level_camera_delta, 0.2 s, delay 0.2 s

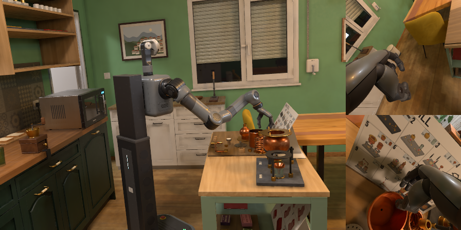R 553 536 2046, -17 98 3, 97 18 -18, 34, tips 17 22 123, 26 72 124, 6 72 125, -15 72 121. L -42 408 2620, 0 100 0, -81 0 -59, 17, tips 17 -23 108, 26 -69 109, 6 -44 75, -13 -40 67. Base. Camera 1464, -2 20 98, 100 8 0

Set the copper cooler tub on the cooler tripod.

R500539500500500500501t500500500i500500500m500500500r500500500 L500500500500500500500t500501500i500500500m500500500r500500499 B500500500
